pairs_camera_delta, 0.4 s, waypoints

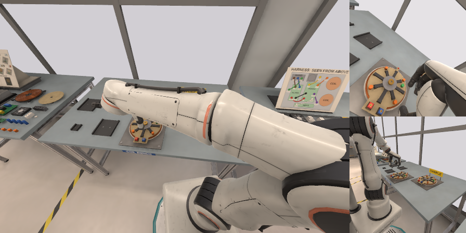R -154 23 610, 1 68 73, 14 -72 68, 37, tips 21 26 165, 21 107 166, 9 62 105, -14 58 94, -31 55 84. Base. Head -8 47. Camera 631, 0 -68 -73

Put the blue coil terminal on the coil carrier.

done
